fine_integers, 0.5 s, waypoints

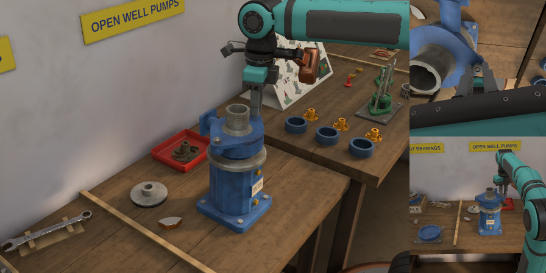R 494 -119 998, 0 0 -100, -6 -100 0, 18. Camera 348 779 1480, 25 -81 -53, -96 -29 -1
49436,-11944,99848,31381,-940,42,1781

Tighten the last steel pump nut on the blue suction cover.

49482,-11974,99752,30752,6318,21,2599
